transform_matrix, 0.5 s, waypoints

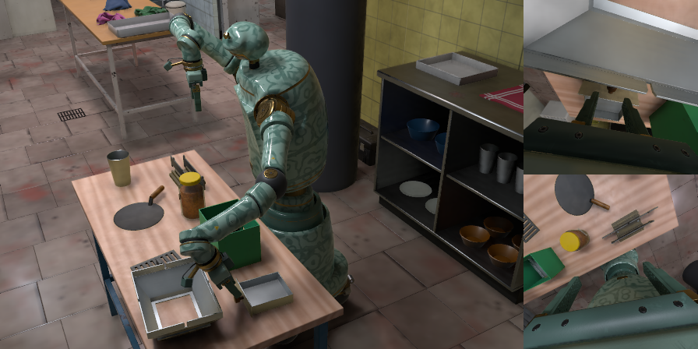R 349 22 370, 0 0 -100, 0 -100 0, 110. L 345 675 67, -45 -8 -89, 16 -99 0, 42. Base. Camera 487 1874 1111, -17 -85 -49, -98 21 -4
right matrix: 1.000 0.000 0.000 0.349 0.000 -1.000 0.000 0.022 0.000 0.000 -1.000 0.370; gripper: 0.110
left matrix: 0.879 0.162 -0.449 0.345 0.143 -0.987 -0.076 0.675 -0.456 0.003 -0.890 0.067; gripper: 0.042
base: 0.000 0.000 0.000

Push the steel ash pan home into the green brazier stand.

right matrix: 1.000 0.000 0.001 0.349 0.000 -1.000 0.000 0.022 0.001 0.000 -1.000 0.370
left matrix: 0.877 0.174 -0.448 0.334 0.154 -0.985 -0.081 0.673 -0.456 0.002 -0.890 0.019
